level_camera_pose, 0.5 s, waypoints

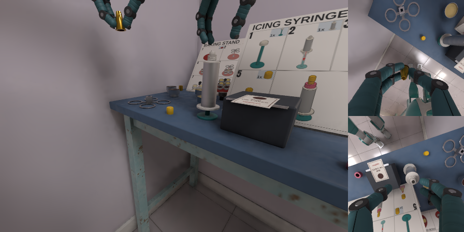R 103 -69 356, 0 100 0, -54 0 84, 57, tips 0 -38 146, 12 36 147, -12 37 147. L -112 -91 346, 0 100 0, 97 0 -23, 8, tips 0 12 145, 12 -12 146, -12 -13 146. Base. Camera 135, 0 33 94, 100 0 0
R526483339500600500446500584057t500500500i500500500m500500500 L472477337500600500597500477008t500500500i500500500m500500500 B500500500

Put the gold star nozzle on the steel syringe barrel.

R544476315500600500409500542058t500501500 L493477340500600500597500477000t500489495i500508496m500511496
